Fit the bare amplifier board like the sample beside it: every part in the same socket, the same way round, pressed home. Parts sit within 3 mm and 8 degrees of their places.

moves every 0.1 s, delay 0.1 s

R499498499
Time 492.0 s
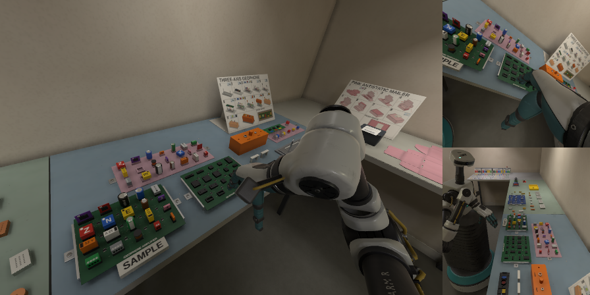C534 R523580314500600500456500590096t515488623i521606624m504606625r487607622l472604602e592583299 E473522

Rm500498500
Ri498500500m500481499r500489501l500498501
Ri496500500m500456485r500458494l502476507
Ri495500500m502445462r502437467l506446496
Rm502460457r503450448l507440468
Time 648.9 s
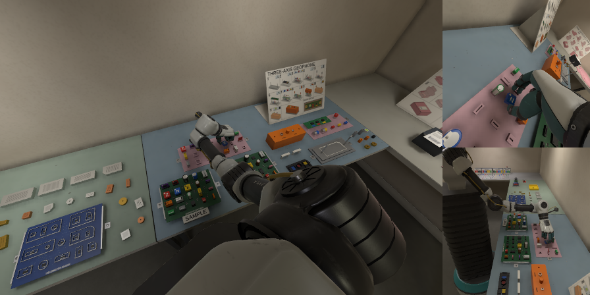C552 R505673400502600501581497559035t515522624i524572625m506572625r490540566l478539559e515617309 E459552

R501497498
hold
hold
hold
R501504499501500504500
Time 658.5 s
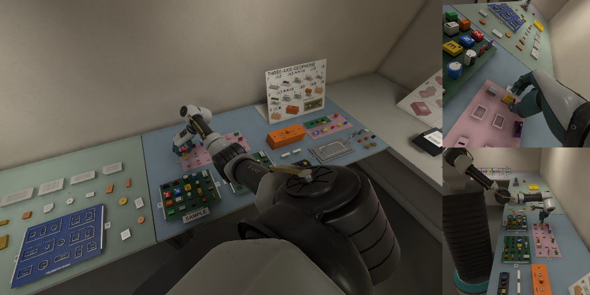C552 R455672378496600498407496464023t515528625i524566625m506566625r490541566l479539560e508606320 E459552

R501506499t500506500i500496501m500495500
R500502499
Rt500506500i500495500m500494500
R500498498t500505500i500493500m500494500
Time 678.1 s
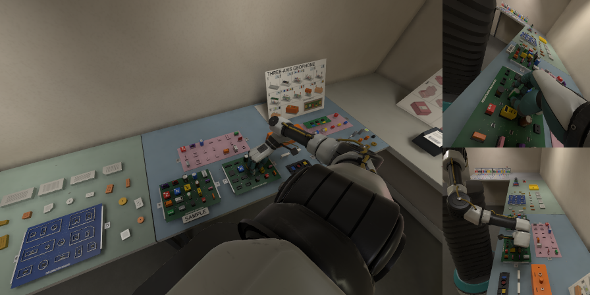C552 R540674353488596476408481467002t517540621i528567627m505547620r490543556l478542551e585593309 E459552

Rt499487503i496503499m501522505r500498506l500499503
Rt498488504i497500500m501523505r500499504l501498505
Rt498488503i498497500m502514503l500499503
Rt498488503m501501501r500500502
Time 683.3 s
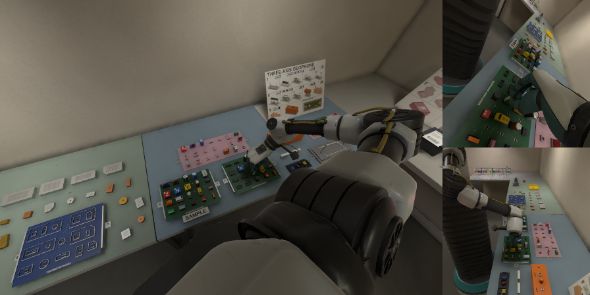C551 R538667353496600499407496463004t515536625i523556625m506554622r490540566l478539559e594569316 E459552

Rt500507498i500498499m500503502r500500499l500501499
Rt501509498i500497499m500502502r500500497l501501498
R502507500l501501498
R500501499r500500497l500500498
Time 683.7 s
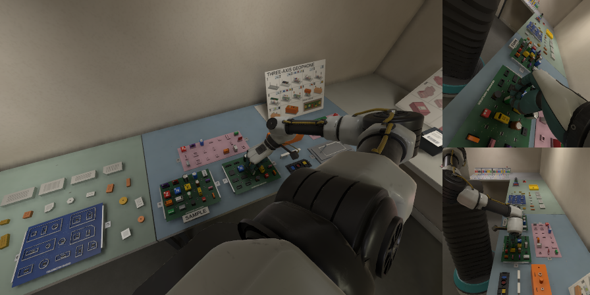C551 R539667353496600498407496463003t515538624i524556625m506555622r490540564l479539558e594569316 E459552

R499497498t501507498i499496499r500501498
R499494498t501508497i499496499m500499501r500501498l500500498
R496488501t501508497i499496499m500498500r500501498
R490481506501501500500t500503499i499497499m500499500r500500497l501501498
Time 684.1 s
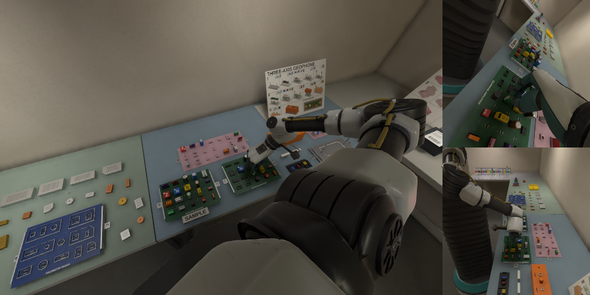C552 R538666352496600498407496463000t516544622i524554625m506556624r490541561l478540556e591560319 E459552

R482481515502508500500t499493502i500502500m500501501r500499505l501499504
R473487526503518499500
R471494529504523499500t500484501i501512500m500511501
R476498523505524500500
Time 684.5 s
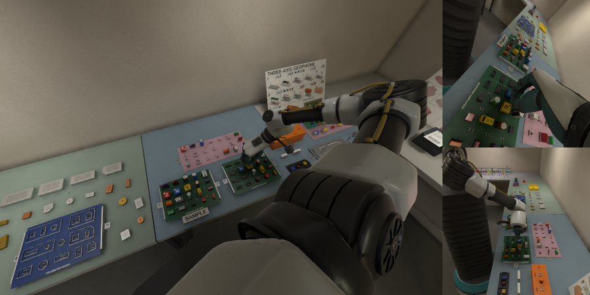C552 R530660360497600502402498480002t515539624i524556625m506556625r490540565l479539559e592562318 E459552

R482500517506522500500t500491500i500508500
R484500514505520499500
R484500512504519499500
R485501511504520499500
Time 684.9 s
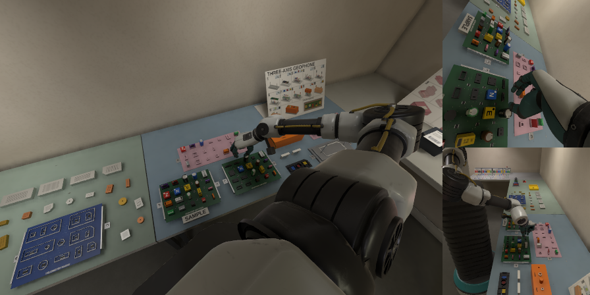C552 R522660368500600509401499511023t515528624i524566625m507566625r490540566l479539559e594574312 E459552

R486501511505521498500
R487501511505520498500
R489501510504518498500
R492500507503514498500
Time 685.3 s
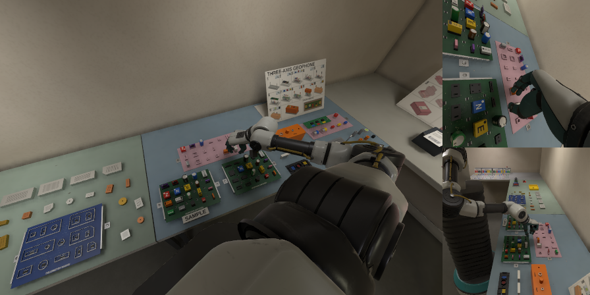C552 R518661373505599514407500536024t515527624i524566625m507566625r490540566l479539559e591590304 E459552

hold
R498499500
hold
hold
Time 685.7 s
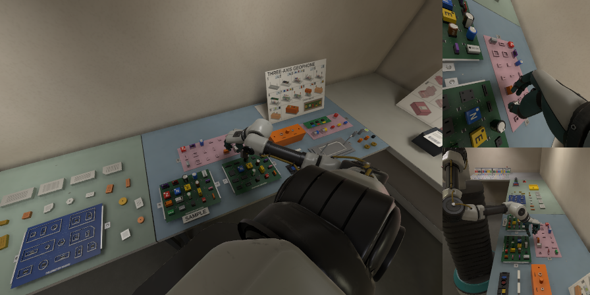C552 R516661375508598515412500548024t515527624i524566625m507566625r490540566l479539559e587599300 E459552

hold
R499499499 B500499501
R500499499500501500500 B499499502
B498498503
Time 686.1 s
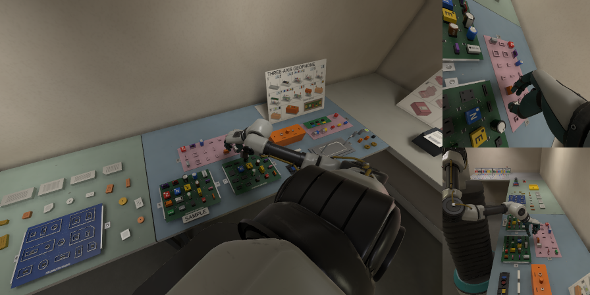C552 R516661375508598515412500548024t515527624i524566625m507566625r490540566l479539559e588599300 E459552

R500499498 B498497504
R500499498500501500500 B497496506
R501499499 B497496507
R501499498500502500500 B496495507
